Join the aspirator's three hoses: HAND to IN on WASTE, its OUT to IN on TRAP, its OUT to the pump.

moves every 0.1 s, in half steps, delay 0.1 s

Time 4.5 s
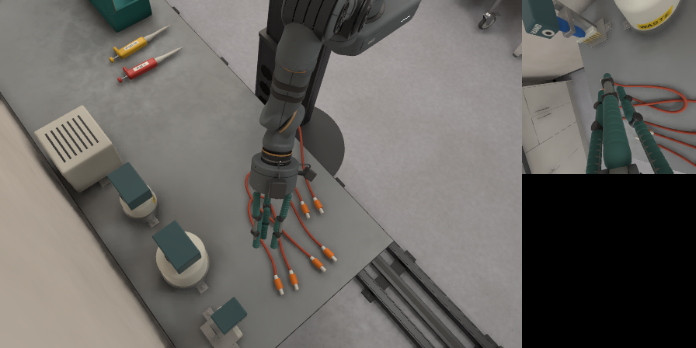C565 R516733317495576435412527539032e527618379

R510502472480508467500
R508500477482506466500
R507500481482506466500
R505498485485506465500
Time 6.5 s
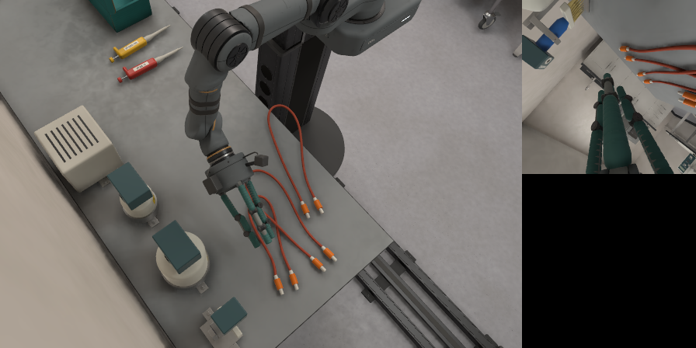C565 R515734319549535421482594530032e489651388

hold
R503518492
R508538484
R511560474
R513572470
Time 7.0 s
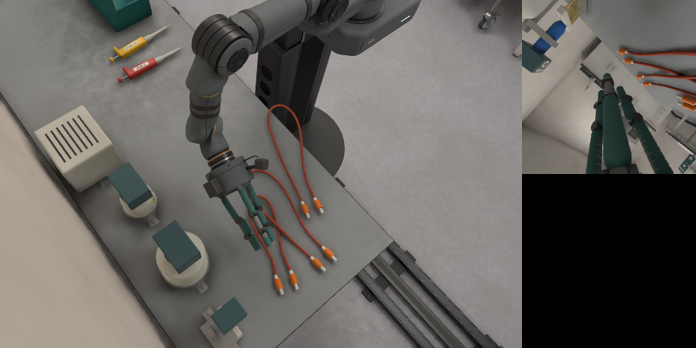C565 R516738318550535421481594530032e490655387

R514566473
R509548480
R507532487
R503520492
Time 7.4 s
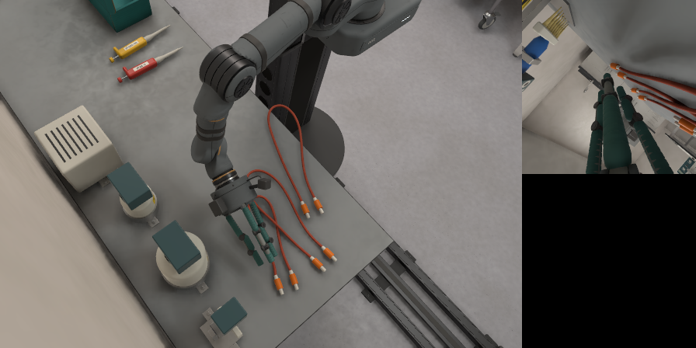C565 R518752312550535421482594530032e493669383

R501510496
hold
hold
hold
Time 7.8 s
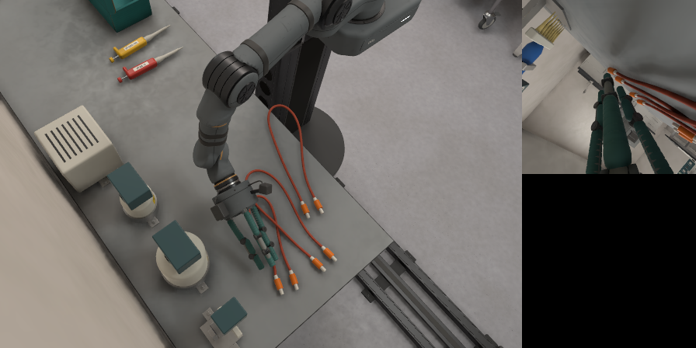C565 R519754311550535421481594530032e493671382

hold
R507506486500498500500
R516512472
R526520463
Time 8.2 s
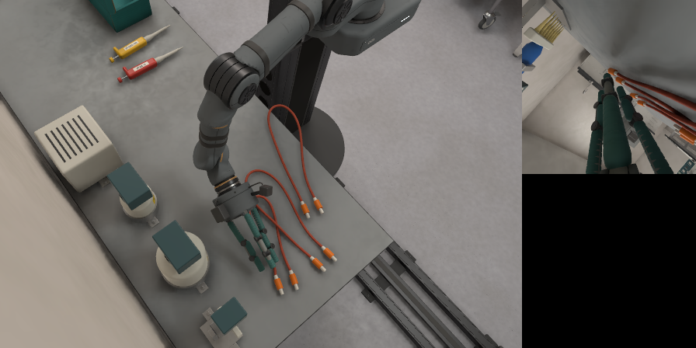C565 R520755309550535421481594530032e494672382

R526524463501500503497
R518522472
R508518484
R502512494
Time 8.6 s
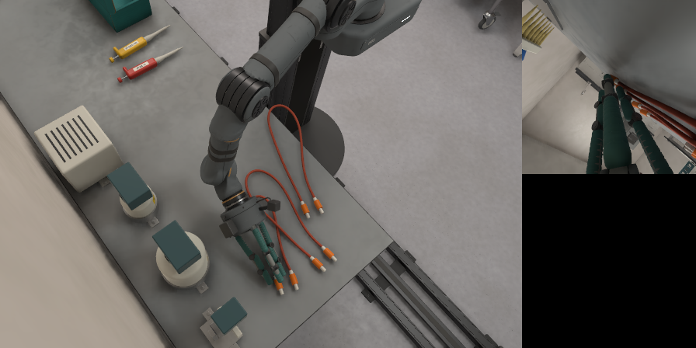C565 R525760302550536421480593530029e500677378

R501504498
hold
R500500500500500500471
hold
R499500502
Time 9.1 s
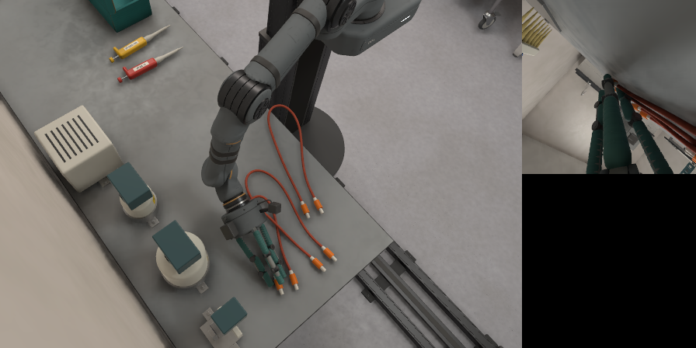C565 R525761302550536421480593530028e501679377

hold
hold
hold
hold
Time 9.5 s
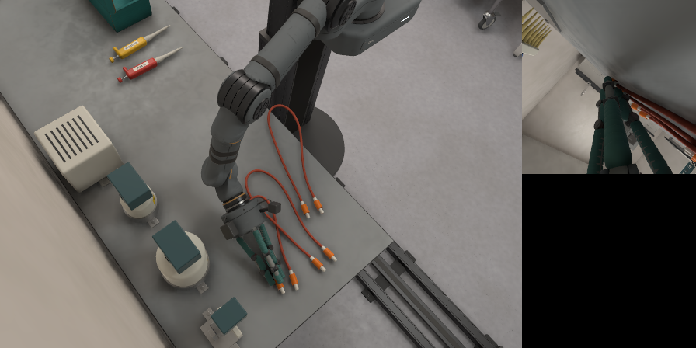C565 R525761302550536421480593530019e501679377

hold
hold
hold
hold
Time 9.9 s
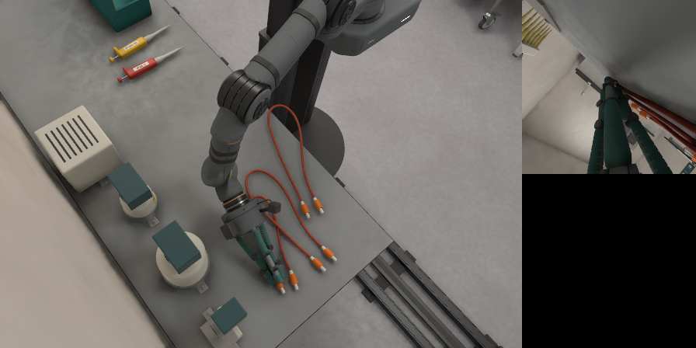C565 R525761302550536421480593530017e501679377

hold
hold
hold
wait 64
R500496500500502500500
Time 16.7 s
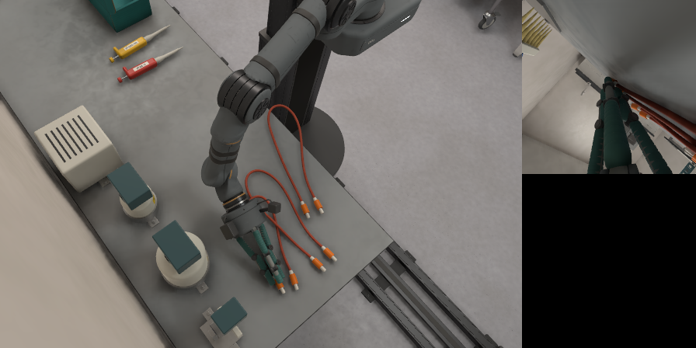C565 R525761302550536421480593530017e501679377

R500480500500504500500
R497462501500508500500
R494450506501518498500
R487448512501530498500
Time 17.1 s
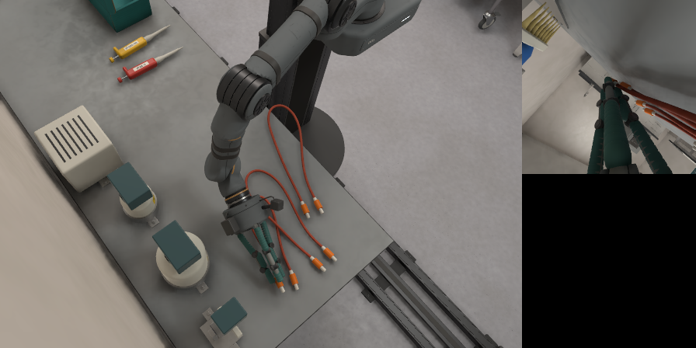C565 R524755302545536419482593532017e501673376

R483454517499534497500
R481462519499534497500
R479466518499534497500
R478470520501536498500
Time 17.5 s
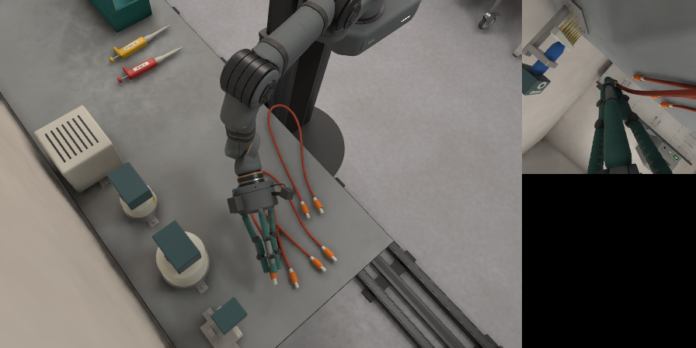C565 R520745306523536410492593535017e503660374

R478472520498536499500
R479474518498536499500
R477476517499536497500
R476476519499536497500
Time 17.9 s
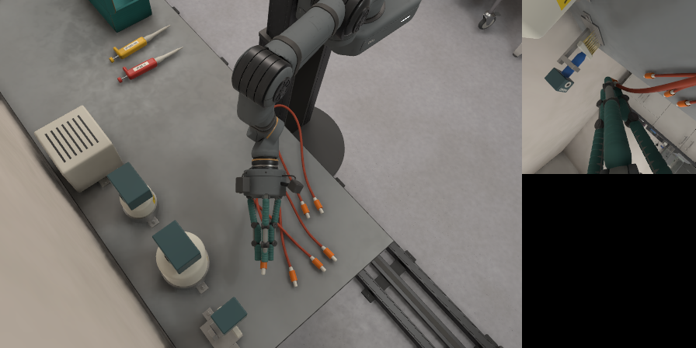C565 R515739311498537407502593537017e508654371

R478476520498536499500
R479476518498536499500
R477474517498538499500
R476474519498538499500
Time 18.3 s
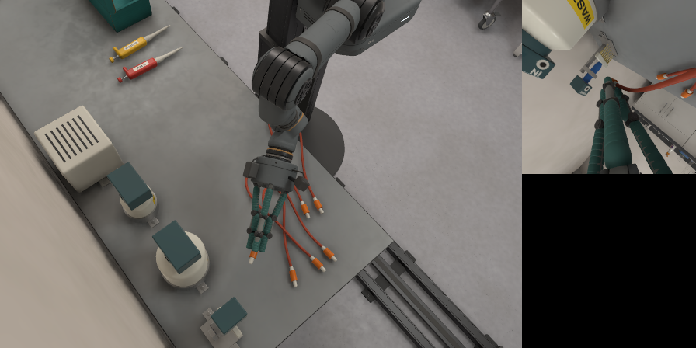C565 R510734315474537411512593535017e517650368

R476474519498538499500
R474472520498536499500
R472470520498536499500
R467470520498538499500
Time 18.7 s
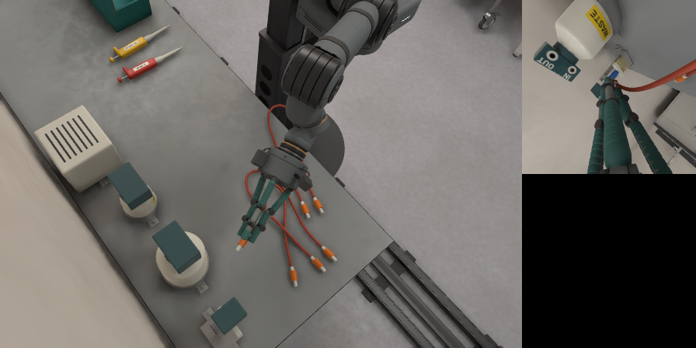C565 R505728320451537421521593530017e530645365

R459466520498536499500
R452464515499532497500
R449472501499520497500
R453482488
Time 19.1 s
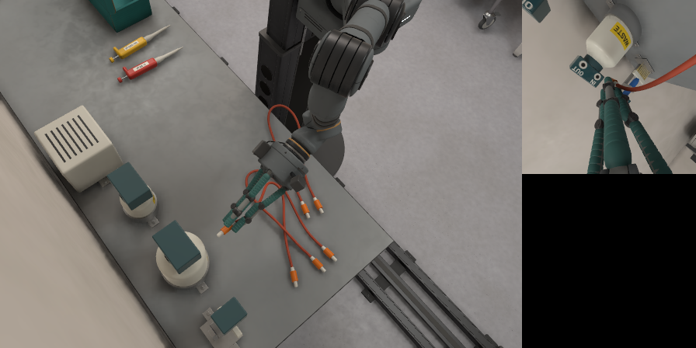C565 R495720324434537434528593523017e540635365

R464490483
R480498484
R493500491
hold
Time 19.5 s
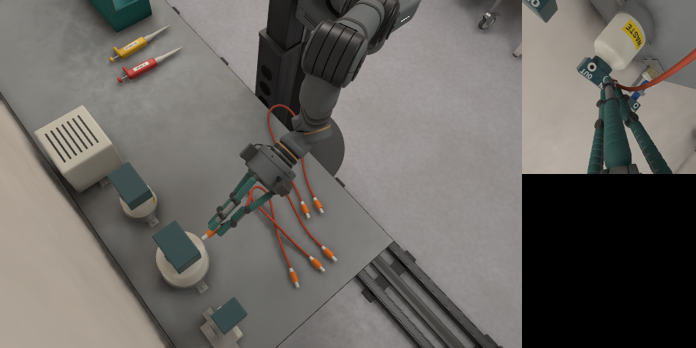C565 R488719321433537435529593523017e537632367

hold
hold
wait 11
R495500485502500501500
R488500473
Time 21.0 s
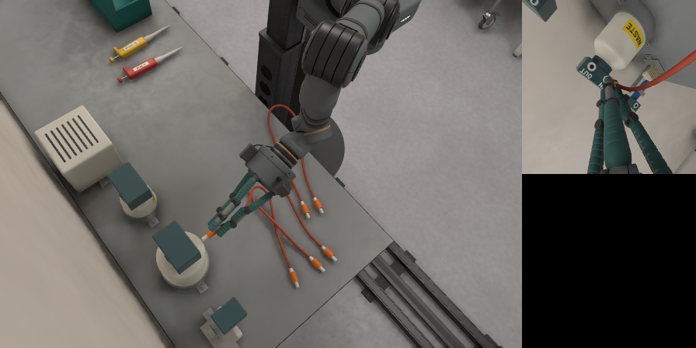C565 R489719321433537435529593523017e537632367

R487502476
R488500485
R488498492
R488498492
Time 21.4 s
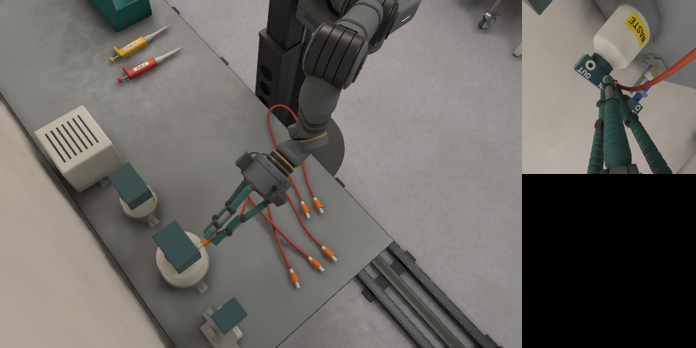C565 R486719316433537436529593523017e537632366

R488500492
R488500492500502500500
R488500492
hold
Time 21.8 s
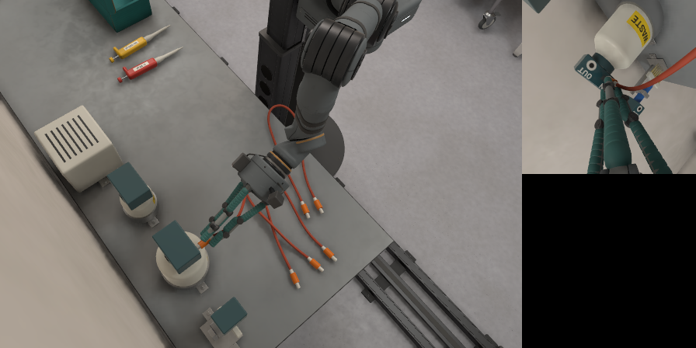C565 R485719315433538436529593524017e536632367

hold
hold
hold
hold
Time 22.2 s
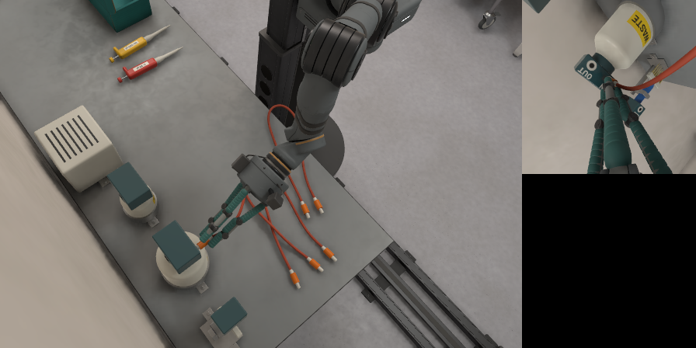C565 R484719315433538436529593524017e536632367

hold
hold
hold
R491498497492500510500
R491498495488500517500
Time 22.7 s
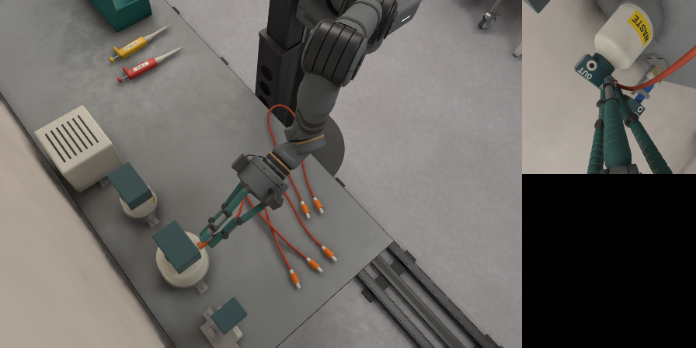C565 R484719315433538436529593524017e536632367

R486496491489502513500
R479494486495506507500
R472494482496506505500
R467494480495506507500
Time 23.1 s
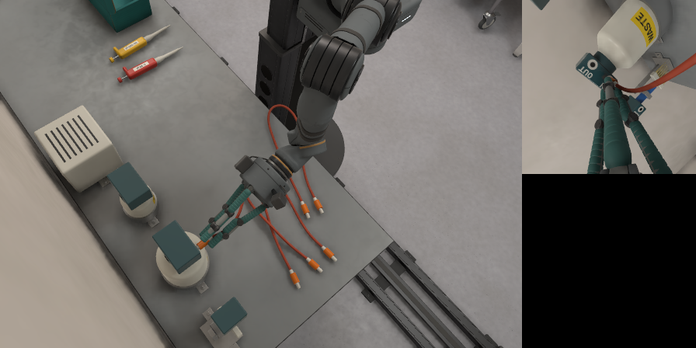C565 R484719314430529435522596519017e537638364

R461494478
R459494477496504505500
R464498481
R498506499503502499504
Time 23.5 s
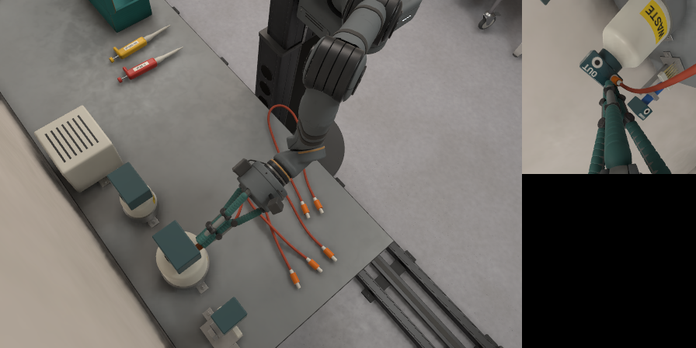C565 R481717312427526436520597516002e536639364

hold
hold
hold
hold
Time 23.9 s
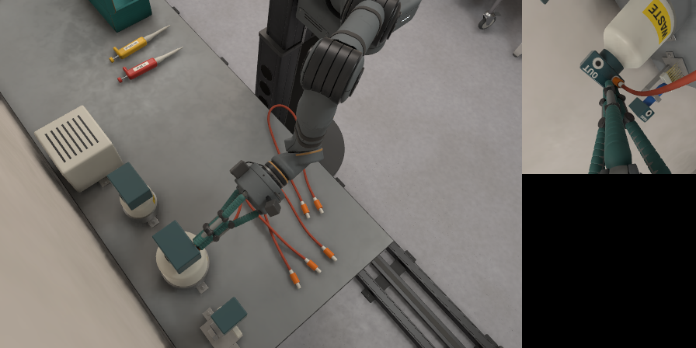C565 R480717312427526437520597517003e537639364

R502502501500500500495
R504502501
hold
hold
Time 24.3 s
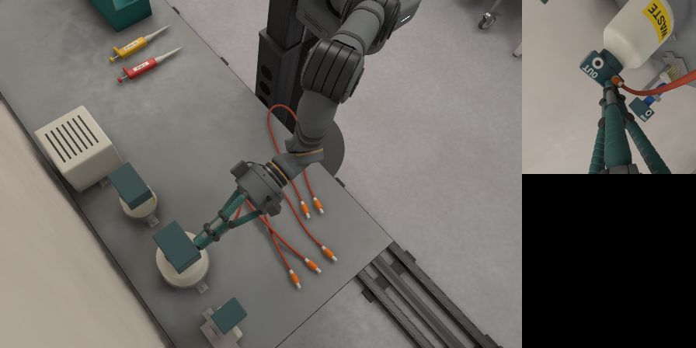C565 R481717312427526437520597516002e537639364

R501502503
hold
hold
hold
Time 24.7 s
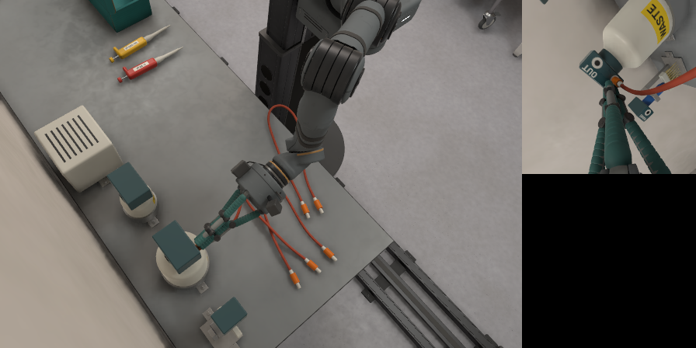C565 R481717312427526437520597516002e537639364

R506494506
R514486514501500498515
R525476519504500495500
R532474524510502491528
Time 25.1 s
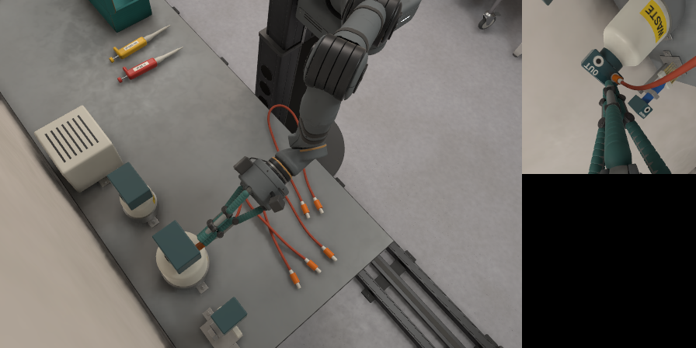C565 R483715314427527437521596517005e538637364

R531478521510504491500
R524484517506504494515
R516490510503502497500
R509494505503500499500
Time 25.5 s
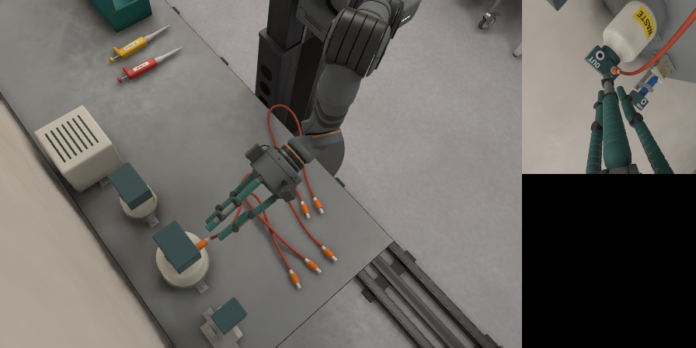C565 R489711319428535440527594522032e544626368

hold
R502500501
hold
hold
R491510495
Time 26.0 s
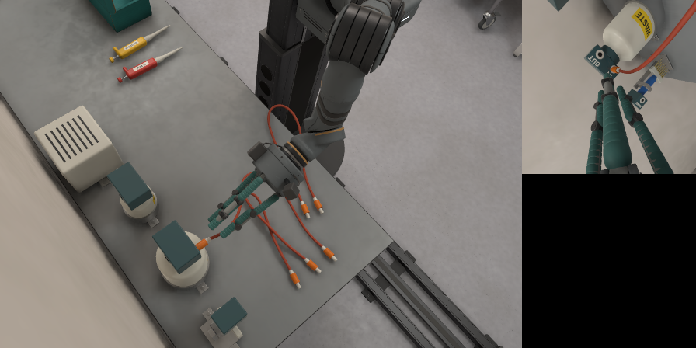C565 R490711319428536441527593523032e545625369

R482522485
R476532479
R476536479499500497496
R482528485
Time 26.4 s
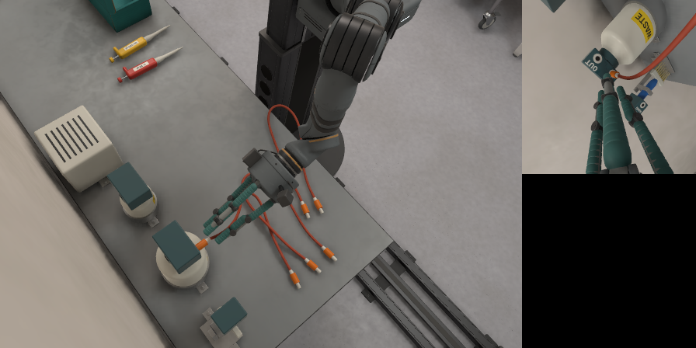C565 R486715316428536441527593523032e542629366

R490520492500500500500
R494510498
R498502499
hold
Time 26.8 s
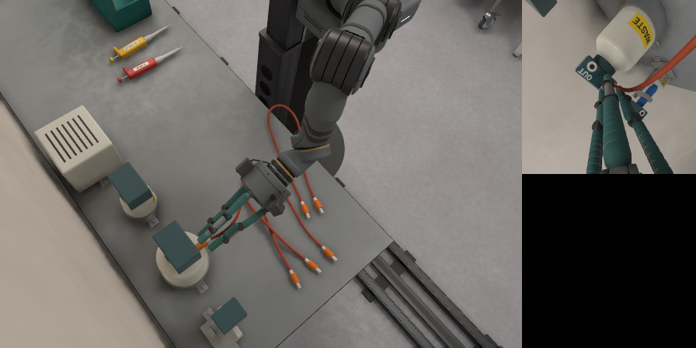C565 R484720314428536441528593523028e540634365

R500500500500500500472
hold
R500500500
hold
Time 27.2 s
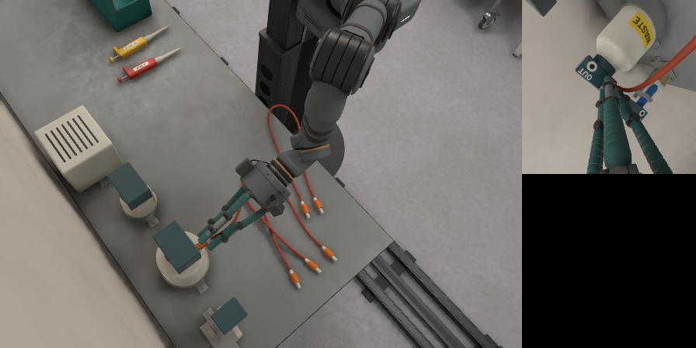C565 R484720314428536441528593523020e540634365

hold
hold
hold
hold
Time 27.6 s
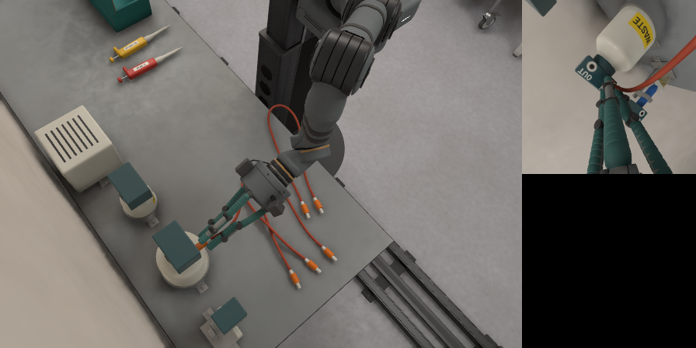C565 R484720314428536441528593523019e540634365

hold
hold
hold
hold
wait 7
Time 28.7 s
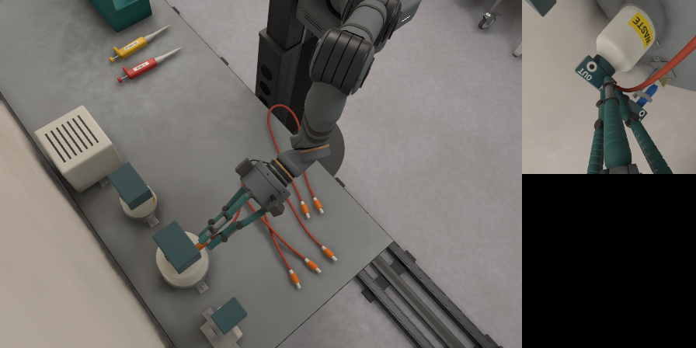C565 R484720314428536441528593523018e540634365

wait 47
R495500496
R490500492497500501500
R484498490
R479498486497500503500
R476498483
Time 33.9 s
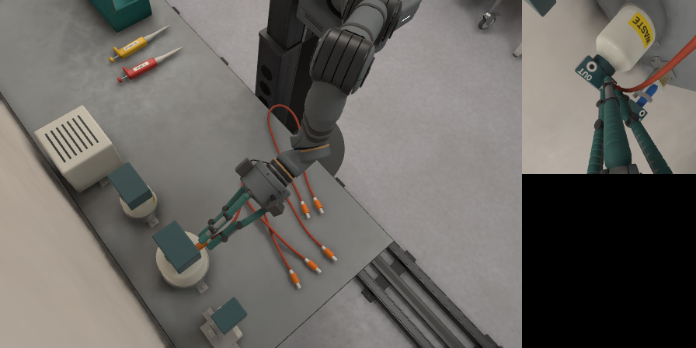C565 R484720314428536441528593523018e539634365

R472496482496502505500
R471496481
hold
hold
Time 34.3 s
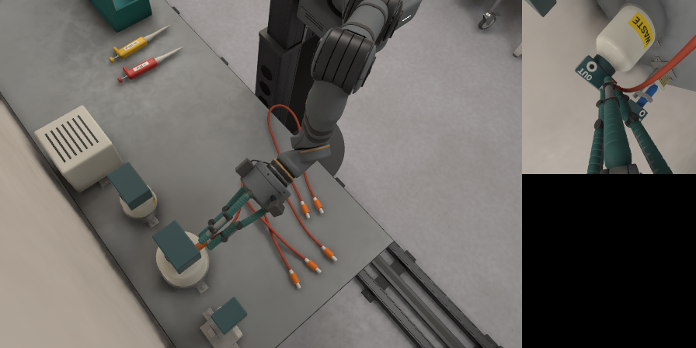C565 R484720314428536441528593523018e540635364

hold
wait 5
R484498490497500503500
R494500498497500501500
R499500502500500500500
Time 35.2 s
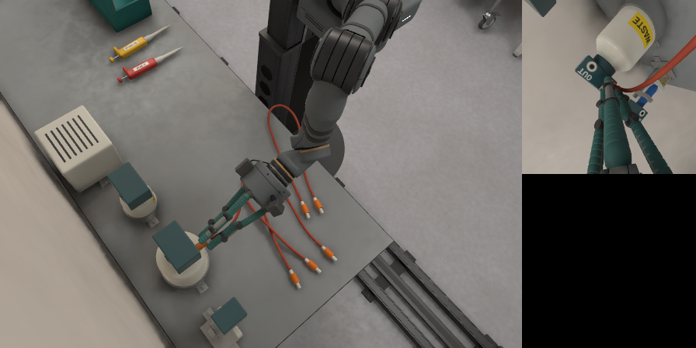C565 R484720314428536441528593523018e540634365

R503500503
R502500505500502500500
hold
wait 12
R497500497499500502500
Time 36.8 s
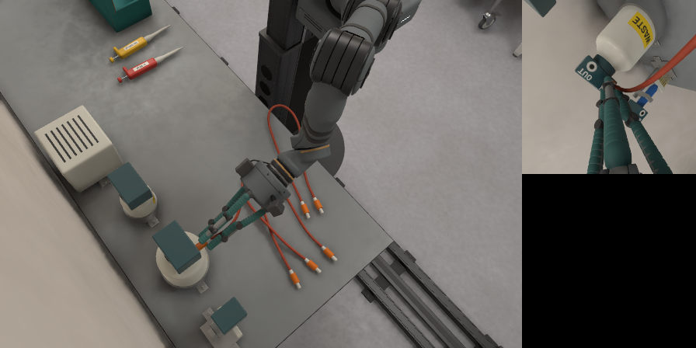C565 R484720314428536441528593522018e540634365

R489498490
R482498485497500503500
R475496481496498505500
R470496477
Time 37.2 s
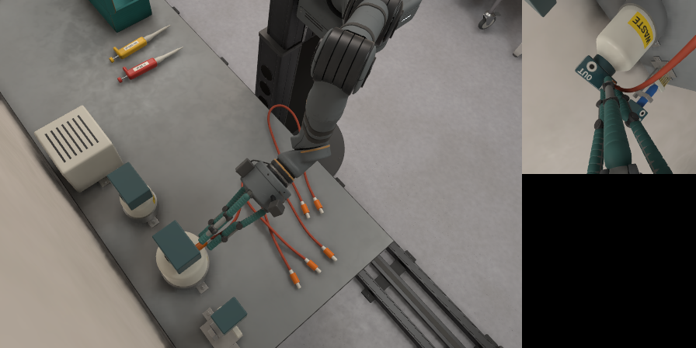C565 R484720314428536441528593522018e540635364

R466496475496500505500
R466496475494500506500
hold
hold
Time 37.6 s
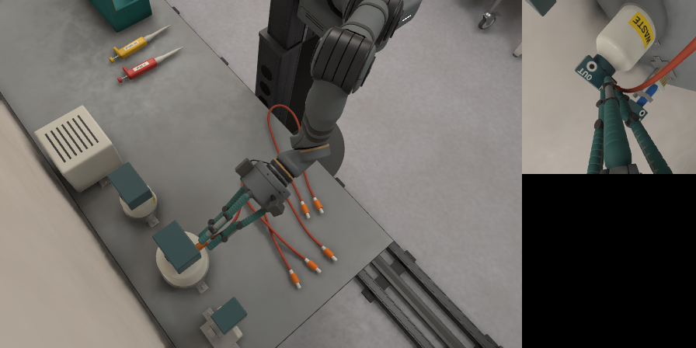C565 R484720314428536440528593522018e539635365

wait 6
R468496478
R481498487497500503500
R495498496497500501500
R499500502500500500500
R502500505
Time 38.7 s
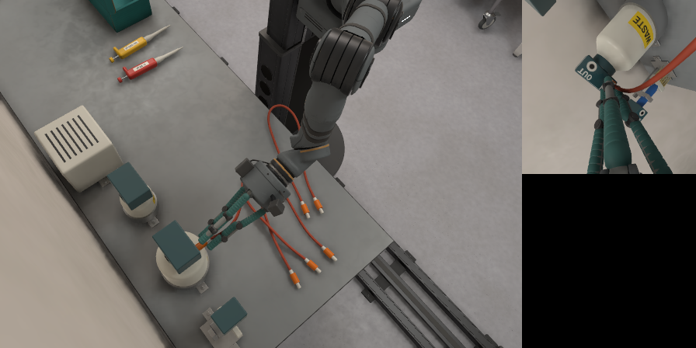C565 R484720314428536440528593522018e540634365

R502500505
hold
hold
hold
hold
hold
hold
hold
hold
hold
hold
hold
hold
hold
hold
hold
hold
hold
hold
hold
hold
hold
hold
hold
hold
hold
R505500504
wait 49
R505500504501500498514
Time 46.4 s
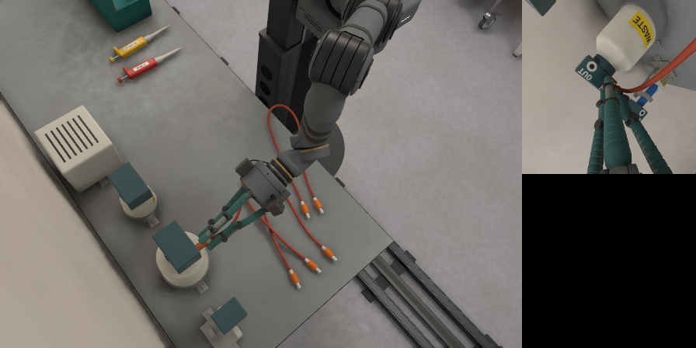C565 R484720314428535440528594522018e540634365

R501500503
R501498503
R510482508
R527468520
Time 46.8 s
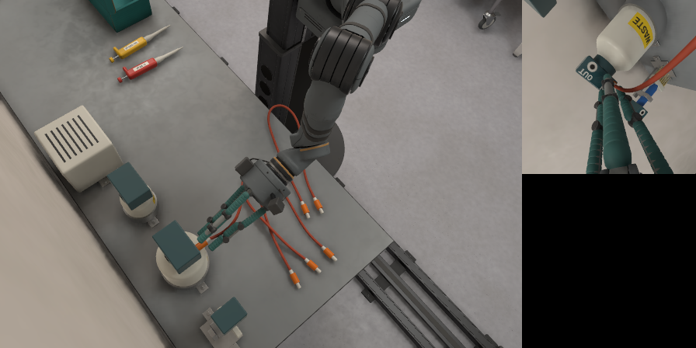C565 R484719314428536440528593522033e540634365

R552460540505502493500
R567466557511502487500
R561496574518504479500
R544528586522504474500
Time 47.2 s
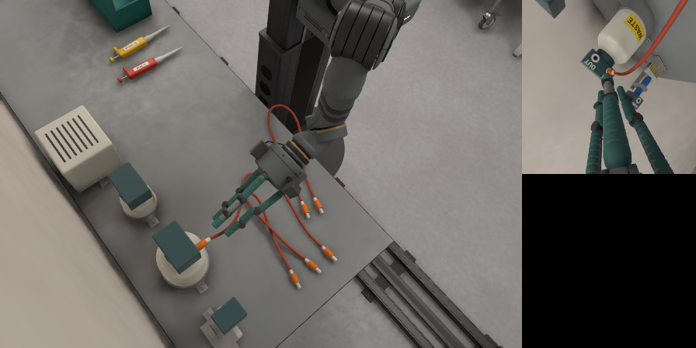C565 R494712323430542442533591526032e547622371

R528544584522504474500
R515546577521504476500e490480539
R513548577519504477500e493490549
R517550584516502480500e488500551
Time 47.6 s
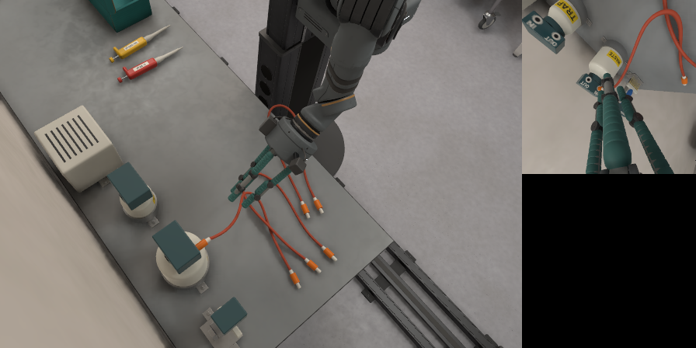C565 R500719341438563452550578538032e548614379

R514554592512502483500e482514551
R509552590507502492500
R510552586
R517558584
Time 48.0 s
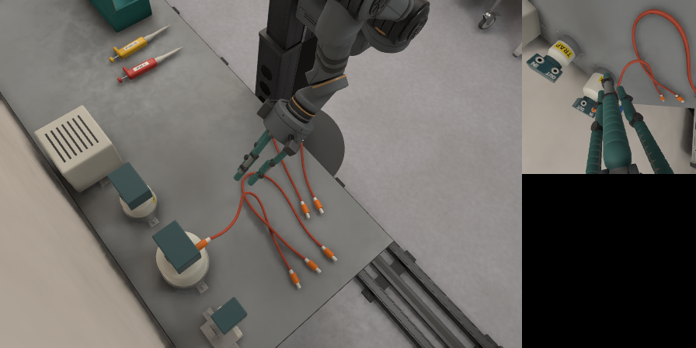C565 R504730359445573458558569543032e543617389

R522562582
R520558562
R518552540
R514538522503502499500
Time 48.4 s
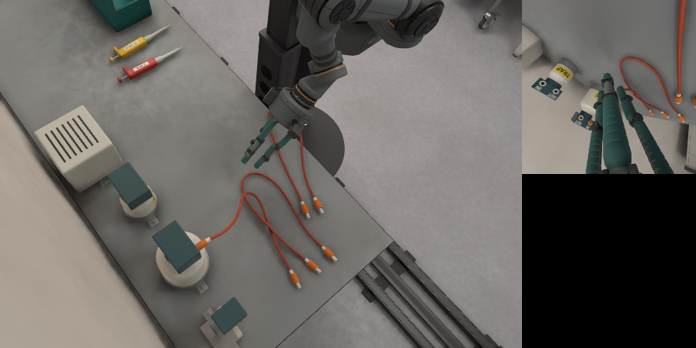C565 R509743376445573458558569543032e535632399

R509524512
R504510506e563494526
hold
hold
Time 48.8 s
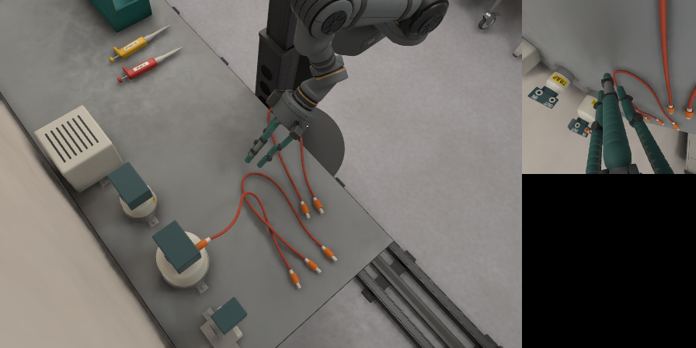C565 R510749378445573459559568543032e538638402

hold
hold
hold
R494514494
